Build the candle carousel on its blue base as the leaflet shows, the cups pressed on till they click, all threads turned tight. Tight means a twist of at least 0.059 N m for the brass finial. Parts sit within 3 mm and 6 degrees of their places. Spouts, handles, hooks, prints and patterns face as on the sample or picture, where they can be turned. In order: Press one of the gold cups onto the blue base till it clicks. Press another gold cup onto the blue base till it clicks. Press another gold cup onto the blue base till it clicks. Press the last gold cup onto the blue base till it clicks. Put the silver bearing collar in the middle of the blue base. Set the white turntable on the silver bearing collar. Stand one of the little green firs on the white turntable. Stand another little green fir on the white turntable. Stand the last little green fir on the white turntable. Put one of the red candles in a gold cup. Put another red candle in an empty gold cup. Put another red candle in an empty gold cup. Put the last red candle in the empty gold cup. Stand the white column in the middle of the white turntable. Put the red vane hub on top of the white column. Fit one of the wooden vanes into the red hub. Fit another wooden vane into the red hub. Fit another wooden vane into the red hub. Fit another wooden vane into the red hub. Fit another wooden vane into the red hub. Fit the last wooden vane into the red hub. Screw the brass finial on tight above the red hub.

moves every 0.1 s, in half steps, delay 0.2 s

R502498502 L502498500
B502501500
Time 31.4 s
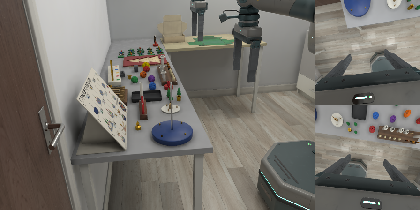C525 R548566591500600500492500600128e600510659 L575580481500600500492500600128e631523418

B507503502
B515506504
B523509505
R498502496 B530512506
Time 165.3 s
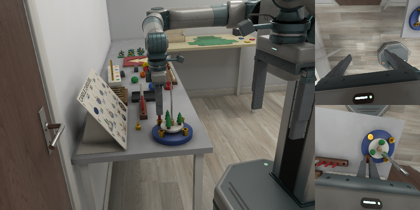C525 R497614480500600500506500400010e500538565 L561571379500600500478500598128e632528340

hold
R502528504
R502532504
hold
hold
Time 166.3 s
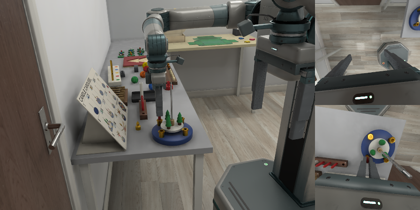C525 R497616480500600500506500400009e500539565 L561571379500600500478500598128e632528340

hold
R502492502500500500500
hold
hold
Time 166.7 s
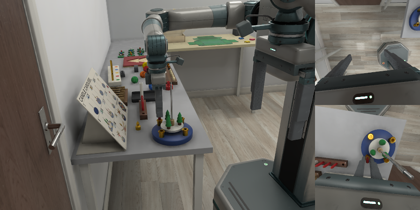C525 R497616480500600501506501400018e500539565 L560571379500600500478500598128e632528340

hold
hold
hold
R502484502
R502470502
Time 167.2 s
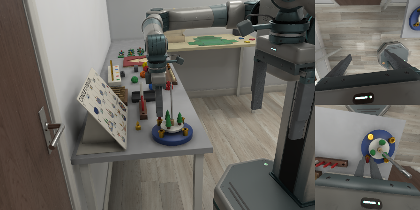C525 R497616480500600501506501400018e500539565 L560571379500600500478500598128e632528340

R502454502
R500448506
R493444520
R482446541
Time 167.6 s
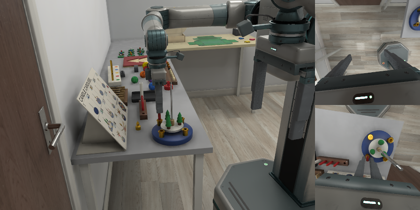C525 R497611480500600501506501400018e500537565 L560571379500600500478500598128e632528340

R465462570500498500500
R455482594500498500503
R447496611
R446504615
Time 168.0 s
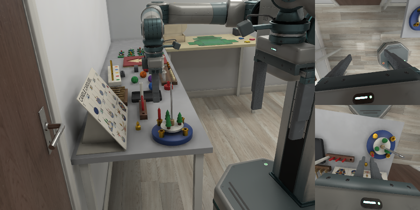C525 R494603488500600501507501400018e500532571 L561571379500600500478500598128e632528340

R447518609e516508589
R453532600500498500500
R462542582
R473542561
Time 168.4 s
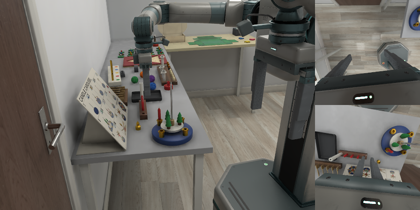C525 R484604507500600500507500400021e502533588 L560571379500600500478500598128e632528340

R484538537
R493530518
R498518508
R500508504
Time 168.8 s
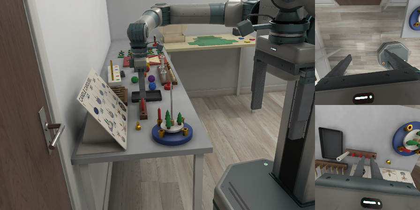C525 R480611516500600500508500400021e505536597 L560571379500600500478500598128e632528340

hold
hold
hold
R500514500
R498528500498500502500
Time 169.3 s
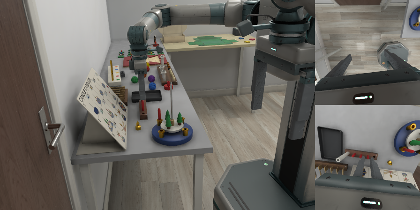C525 R479613517500600501508500400021e505537597 L561571379500600500478500598128e632528340

R498542500
R500546502
R500542502
R502532500
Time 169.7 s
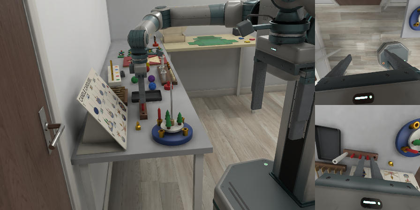C525 R479618517500600500508500400021e505540597 L560571379500600500478500598128e632528340

hold
hold
R502500502
R502500502500500500492
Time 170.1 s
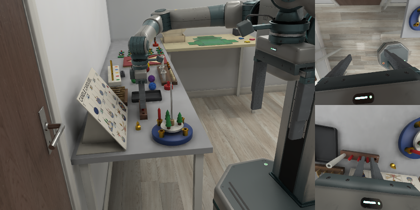C525 R479623516500600500508500400021e505543597 L560571379500600500478500598128e632528340

hold
R500498502500500500494
hold
R500498502500500500496
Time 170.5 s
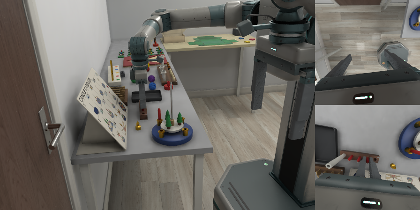C525 R479624516500600500508500400010e505543597 L561571379500600500478500598128e632528340

hold
R502498502500500500496
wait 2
R502480502
R500458502
R500438502
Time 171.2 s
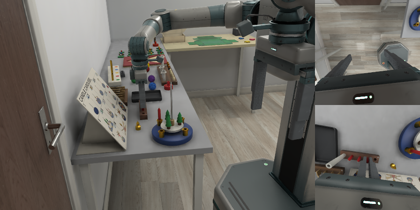C525 R479624516500600500508500400009e505543597 L560571379500600500478500598128e632528340

R502428498
R511428475500490500500e493458480 Le496500500
R520432451500478500500
R530434422500466500500
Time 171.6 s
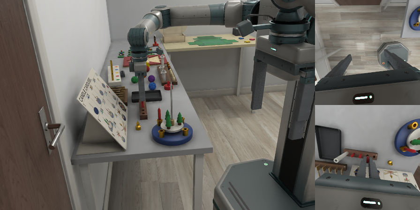C525 R479614516499600500508500400009e505539597 L561571379500600500478500598128e632528340

R535438406500460500500
R541452394500458500500
R542470386500456500500
R544484382498456500500
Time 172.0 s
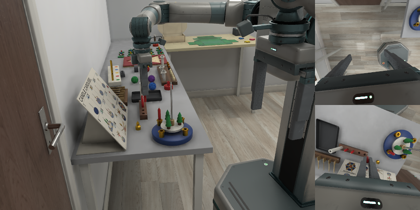C525 R484603503499600500528500404009e503532588 L561571379500600500478500598128e632528340

R544494380498456500500
R544504382498456500500
R544514384498456500500
R541526392498460500500
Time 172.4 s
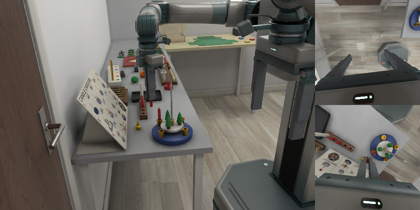C525 R491600482500600500551500414009e500531569 L560571379500600500478500598128e632528340

R537536404498464500500
R528536428500472500500
R520530453500480500500
R511520475498488502500
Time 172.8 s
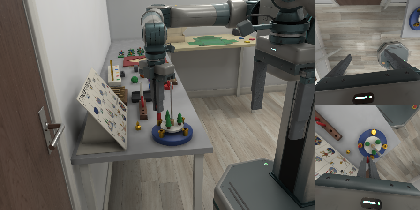C525 R497605464500600500570500429009e501534551 L561571379500600500478500598128e632528340

R505516490
R504512498
R502508500
R502504500
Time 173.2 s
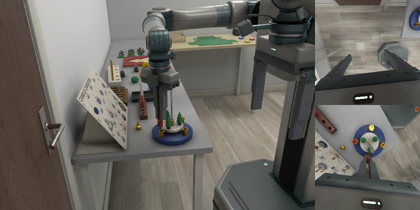C525 R499609459499600500575500434009e502536544 L561571379500600500478500598128e632528340

hold
hold
hold
R500502502502500498500
R498506502
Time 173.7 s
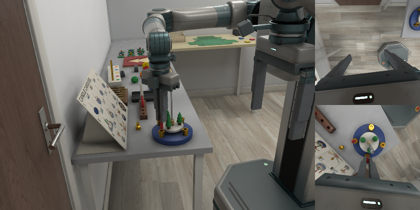C525 R499610459499600499575500434009e502537544 L561571379500600500478500598128e632528340

R498510502
R500512502502500500500
R502512502
R502512502
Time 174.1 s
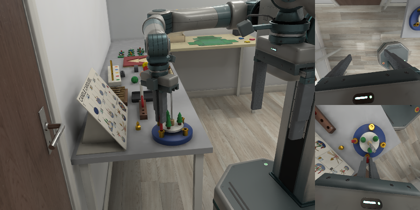C525 R498612459501600500575500434009e502538543 L560571379500600500478500598128e632528340

hold
hold
hold
R502512502
R502520502
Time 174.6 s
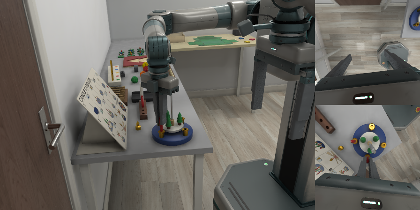C525 R499613459500600501575500434009e502539543 L561571379500600500478500598128e632528340

R502528502
R500530502
R502526502
R502524502
hold
